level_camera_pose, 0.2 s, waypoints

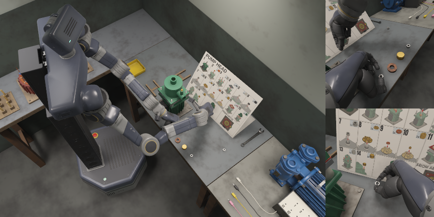R 175 1416 851, -29 86 42, 83 0 56, 2, tips 15 35 124, 16 59 126, 6 45 64, -10 42 57, -22 41 51. L 19 1442 711, 4 90 -43, -100 0 -10, 13, tips 17 -27 107, 18 -67 108, 6 -43 75, -10 -40 66, -22 -39 60. Base. Camera 1466, -3 86 52, 100 3 0
R544854463471586542583500556002t500500500i500500500m500500500r500500500l500500500 L505861428504590457400500490013t500500500i500500500m500500500r500500500l500500500 B500500500

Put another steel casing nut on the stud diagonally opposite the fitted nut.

R544854463471586542582500557000t500507498i501492497 L505862428505590457400500490013m500499500r500499500l501500500
